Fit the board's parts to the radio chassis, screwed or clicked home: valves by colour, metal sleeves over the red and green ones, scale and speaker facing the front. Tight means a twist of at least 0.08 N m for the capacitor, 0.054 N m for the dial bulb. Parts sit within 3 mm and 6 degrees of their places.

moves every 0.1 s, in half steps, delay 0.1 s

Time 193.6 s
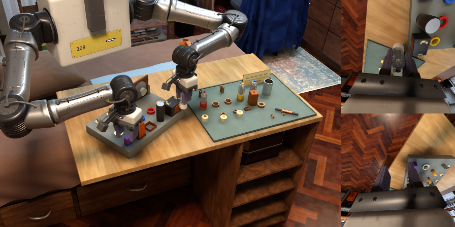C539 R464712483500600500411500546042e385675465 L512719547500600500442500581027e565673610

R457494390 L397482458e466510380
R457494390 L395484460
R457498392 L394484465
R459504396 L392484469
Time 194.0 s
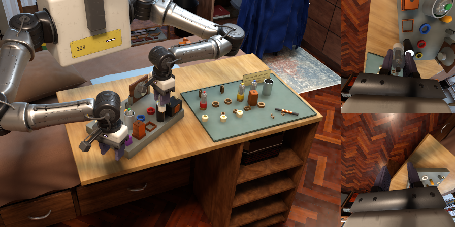C539 R455711461500600500411500546042e374672464 L491715538500600500442500581027e558676585

R467510420 L392484471
R479512445 L394486471500502502500e429488396
R490510475 L396502472e428480404
L404524472e427498420
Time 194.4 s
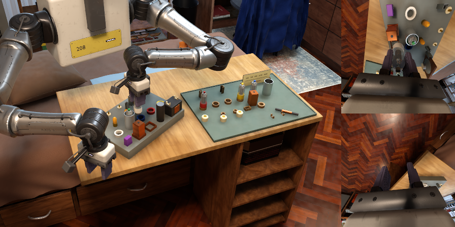C539 R448712444500600500411500546042e369671464 L468712532500600500442500581027e544677562

R500502500 L427558479e439532452
L451580487e459552483
L478576495e480546501
L494556500
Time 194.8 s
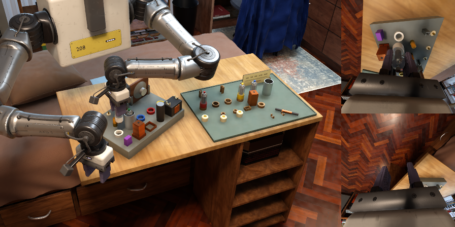C539 R448713442500600500411500546042e369672464 L452722528500600500442499582027e531681550

L502530500
hold
hold
hold
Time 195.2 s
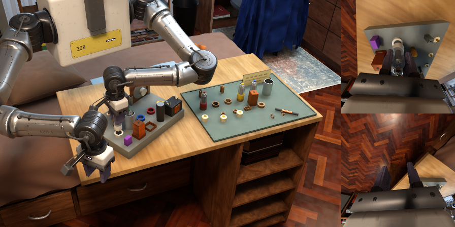C539 R448713442500600500411500546042e369672464 L452730528499600500442500582027e530686552

L502508500
L502518498498500498500
L500524498
L500522500
L500522500
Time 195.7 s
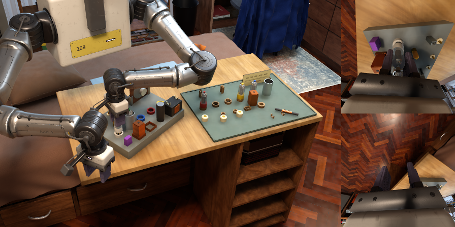C539 R448713443500600500411500546042e369672464 L452733527500600499442501582027e530687552

L500524500
L500526500
L500526500
L500526500
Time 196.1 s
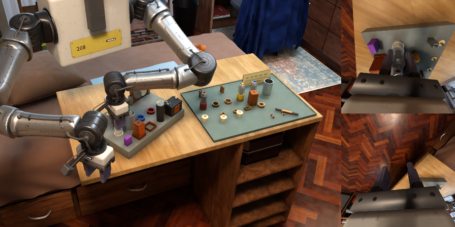C539 R448713442500600500411500546042e369672464 L452735527500600499442500582027e530688553

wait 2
L500516500
L500506500500500500511
L500504500
hold
